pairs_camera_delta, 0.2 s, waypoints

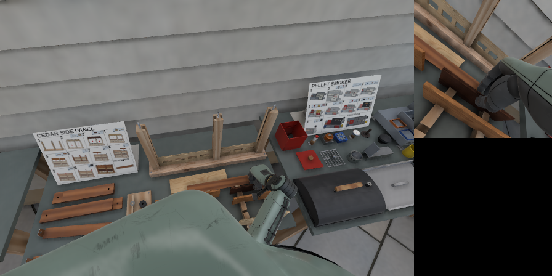R 230 223 974, 0 59 80, -23 -78 58, 10, tips 19 42 149, 27 70 150, 5 71 150, -16 73 145. Base. Head 63 54. Camera 1696, 0 -59 -81

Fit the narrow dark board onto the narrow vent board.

position x=+0 y=+6 z=+9 rotation rx=+0.2 ry=+0.1 rz=+0.0 grip=-9 thumb thumb_x=+0 thumb_y=+5 thumb_z=+0 index index_x=+0 index_y=-6 index_z=+0 middle middle_x=+0 middle_y=-5 middle_z=+0 ring ring_x=+0 ring_y=-4 ring_z=+0 | head pan=-0.1 tilt=+0.0
